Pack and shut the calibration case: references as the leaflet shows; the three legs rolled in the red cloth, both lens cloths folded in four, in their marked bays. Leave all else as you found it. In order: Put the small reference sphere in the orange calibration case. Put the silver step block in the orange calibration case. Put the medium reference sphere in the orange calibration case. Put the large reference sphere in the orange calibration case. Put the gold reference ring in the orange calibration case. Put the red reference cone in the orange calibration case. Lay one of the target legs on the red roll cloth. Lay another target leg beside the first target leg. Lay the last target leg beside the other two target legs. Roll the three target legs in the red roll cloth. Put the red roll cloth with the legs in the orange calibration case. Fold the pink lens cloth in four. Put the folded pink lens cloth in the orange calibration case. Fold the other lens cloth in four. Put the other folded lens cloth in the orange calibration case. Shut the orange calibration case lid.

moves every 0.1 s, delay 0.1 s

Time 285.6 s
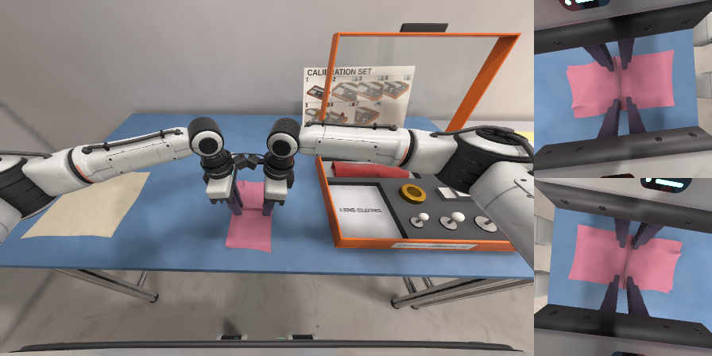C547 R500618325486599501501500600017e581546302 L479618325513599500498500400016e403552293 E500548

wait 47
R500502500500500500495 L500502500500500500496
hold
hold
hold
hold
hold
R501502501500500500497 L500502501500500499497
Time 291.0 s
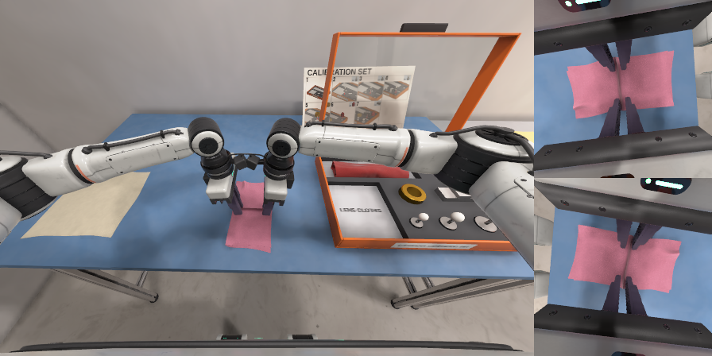C547 R500618325486599501501500600012e581546302 L479618325513599500498500400013e403552293 E500548

L500502501500500499497
L500502500500500500497
hold
L500502500500500500505
hold
hold
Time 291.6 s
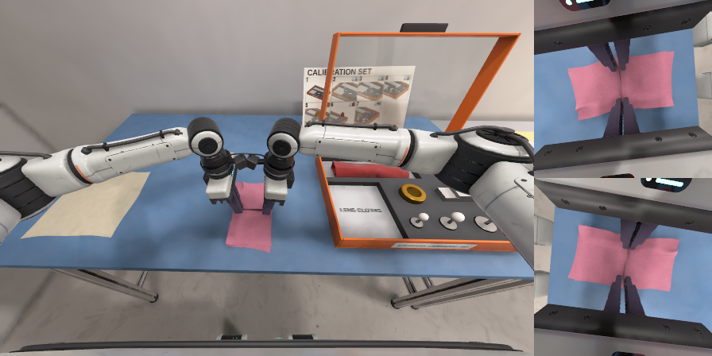C547 R500618325486599501501500600009e581546302 L479618325513599500498500400004e403552293 E500548

hold
hold
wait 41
R500502500500500499497 L499502500499500500497
hold
hold
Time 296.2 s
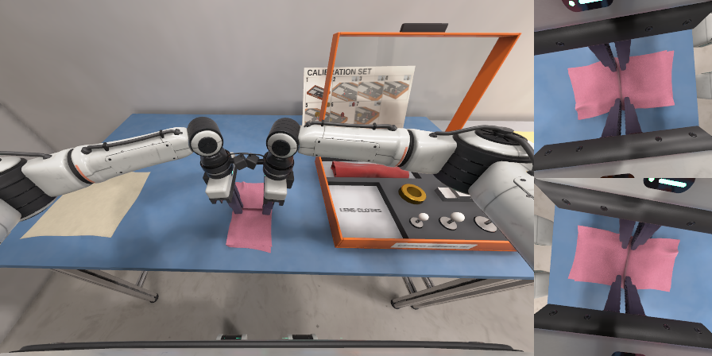C547 R500618325487599501501500600009e581546302 L479618326514599500498500400006e403552293 E500548

L500502500500500501504
R501502500500500500505
hold
hold
R500502500499500500495 L500502500500499500495
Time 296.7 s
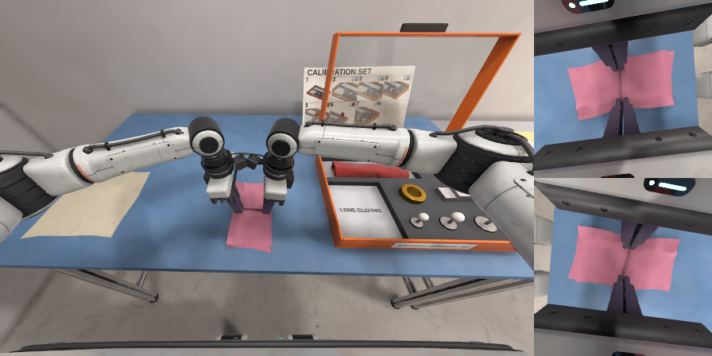C547 R500618325487599501501499600003e581546302 L479618326513599500498500400004e403552293 E500548

hold
R501502500500500500500
hold
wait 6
R500499500 L499499500
R501496500 L499496500
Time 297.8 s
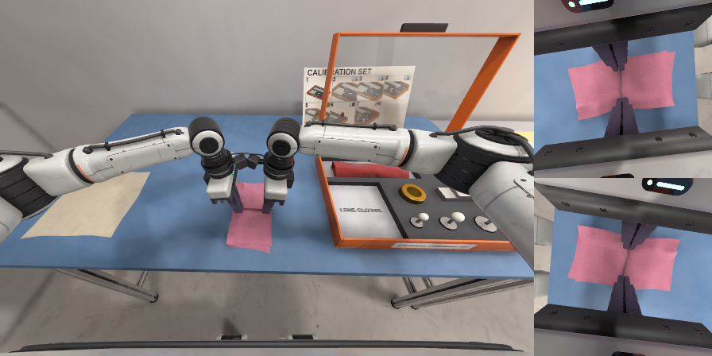C547 R500618325486599500501500600002e581546302 L479618326513599500499500400002e403552293 E500548

R501492500 L500491500
R501488500 L500487499
R500487500 L499487500
R500487500 L499488501
R501490500 L499490501
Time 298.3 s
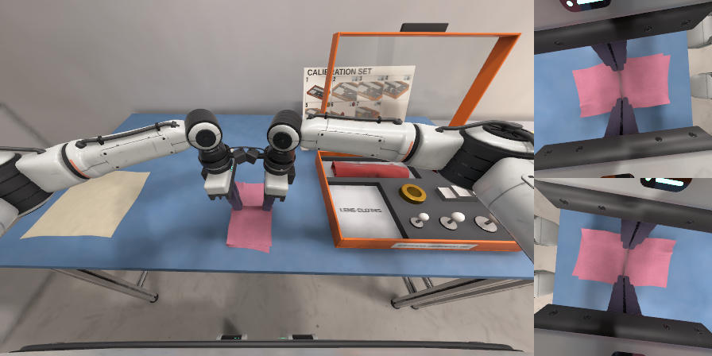C547 R500613325486599500501500600002e581543302 L479613325513599500499500400002e403550293 E500548

R501493500 L499493500
L499496500
L500499500500500500500
L500500500
hold
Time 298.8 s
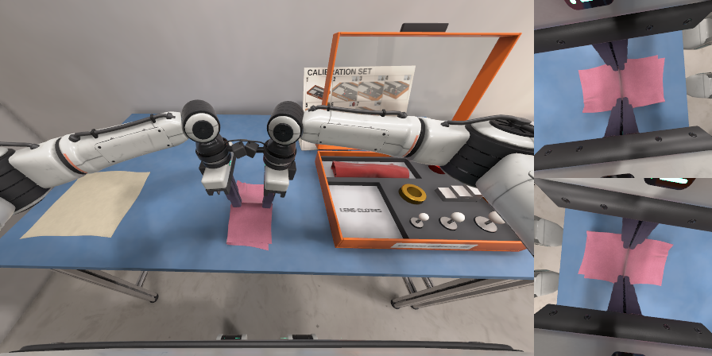C547 R500610325486599500501500600002e581542302 L479610325513599500499500400002e403549293 E500548

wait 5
R500496500 L499496500
R500491500 L499491500
R501486500 L500486500
R501483500 L500483500
R501481500 L500482500
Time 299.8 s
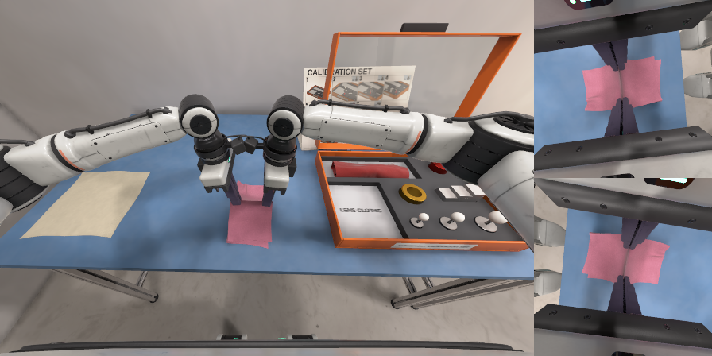C547 R500607325486599500501500600002e581540302 L479606325513599500499500400002e403547293 E500548

R500482500 L500482500
R500485501 L499485500
R500490500 L499490500
R501495500 L500495500
L500498500
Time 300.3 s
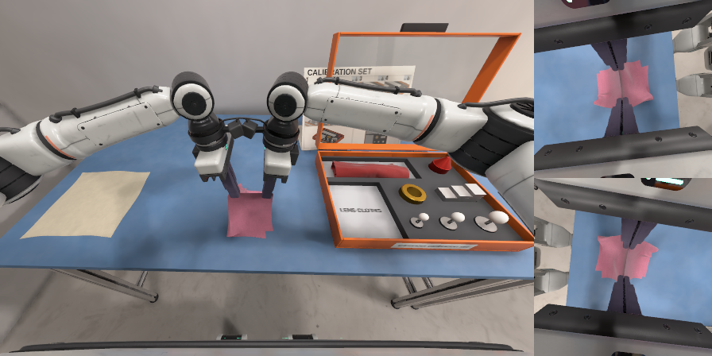C547 R500598325486599500501500600002e581536302 L479598325513599500499500400002e403544294 E500548

hold
R500500500
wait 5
R500503500 L499502500
R500505500e500498501 L499505500
R501508500 L500508500
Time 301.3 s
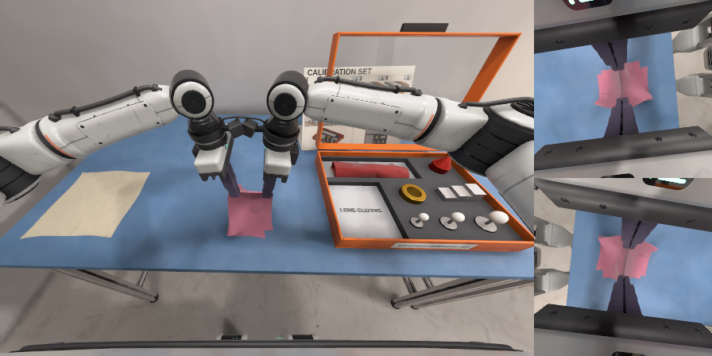C547 R500598325486599500501500600002e581536302 L479598325513599500499500400002e403543294 E500548

R501509500 L500509500e498500499
R501511500 L500510500
R500510500 L500510500
R500508500 L499509500
R501506500500500500523 L499506500
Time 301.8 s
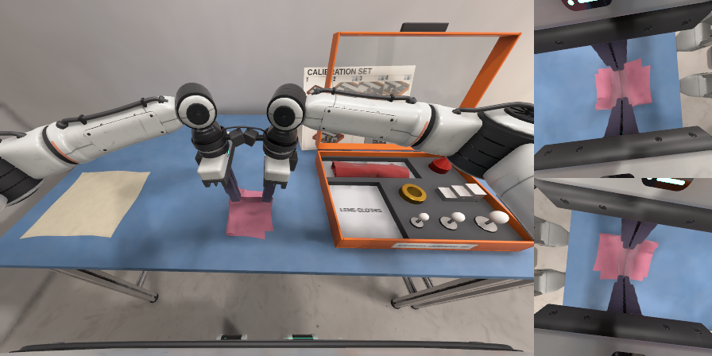C547 R500603325487599500501500600002e581538302 L479603325513599500499500400002e403545294 E500548

R501504500 L500503500
hold
hold
hold
hold
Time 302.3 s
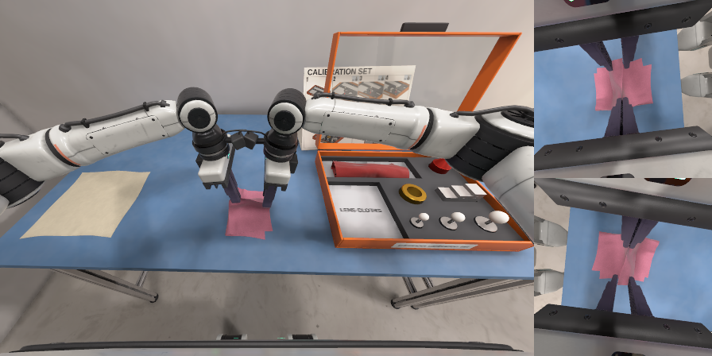C547 R501605325486599500501500600025e581539302 L479604325513599500499500400002e403546294 E500548

R499499500500500500525
hold
hold
hold
R500500500500500500514
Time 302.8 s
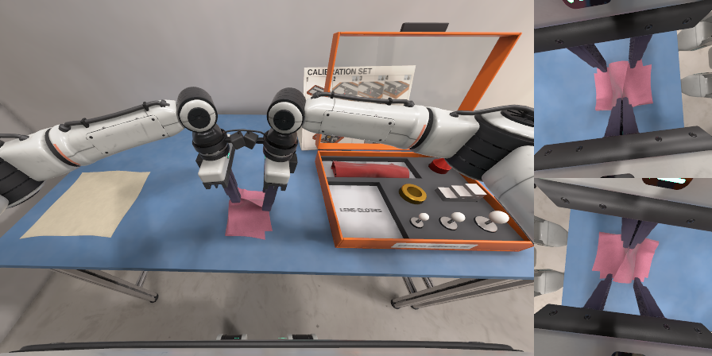C547 R500604325487599500501500600050e581539302 L479604325513599500499500400002e403546294 E500548

hold
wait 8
R500502500500500501504
R499505500500500502510
R498508500500500504500
R497510500500500505500
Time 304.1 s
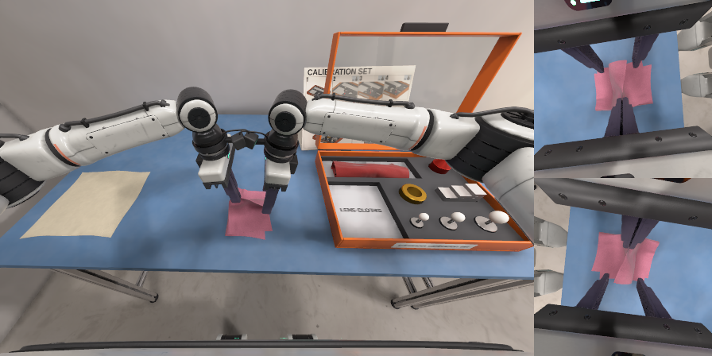C547 R500605325485599500502500600074e582540302 L479604325513599500499500400002e403546294 E500548

R497512500500500505500
R498513500500500504500
R498513500500500504500
R498511500500500503500
R499508500500500502500
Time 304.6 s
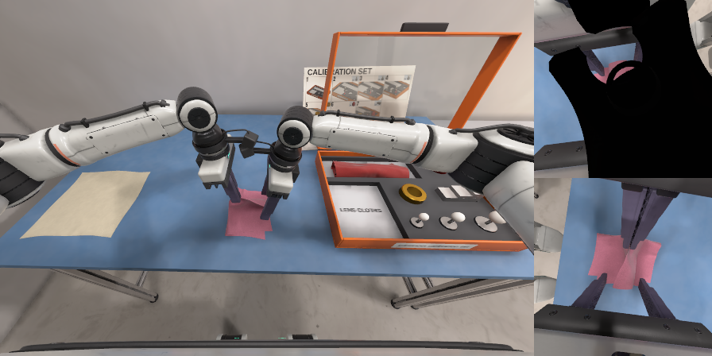C547 R499612325477597500501500600074e586545300 L479604325513599500499500400002e403546294 E500548

R499506500500500502488
R499504500
R500502501500500500476
R500501501
hold
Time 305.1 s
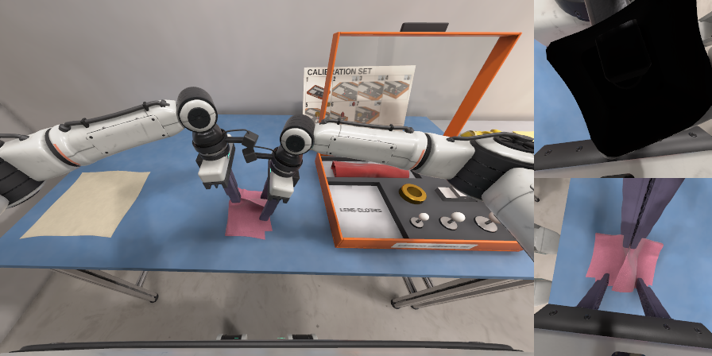C547 R498615325474597500501500600053e586547299 L479604325513599500499500400002e403546294 E500548

R500501500501500500490
hold
hold
hold
R500500500499500500490
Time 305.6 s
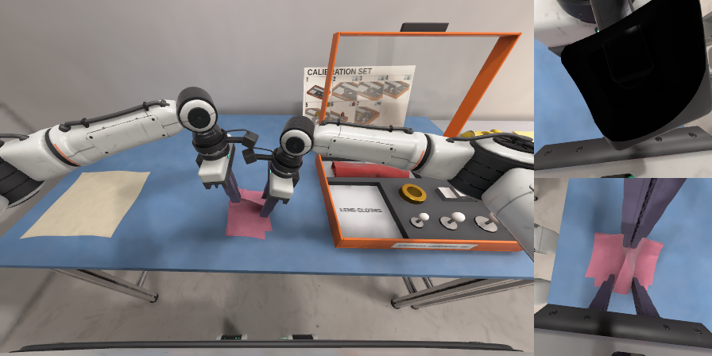C547 R498615325474597501501500600040e587548299 L479604325513599500499500400002e403546294 E500548

hold
hold
hold
R500500500501500500492
hold
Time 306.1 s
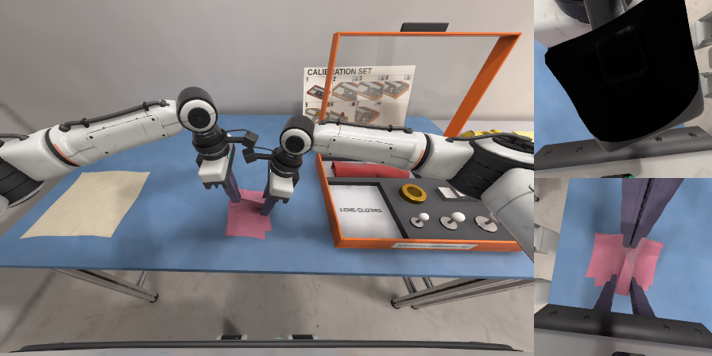C547 R498615325474597500501500600030e586548299 L479604325513599500499500400002e403546294 E500548

hold
R500499499
R500499499500500500496
R500500500
hold
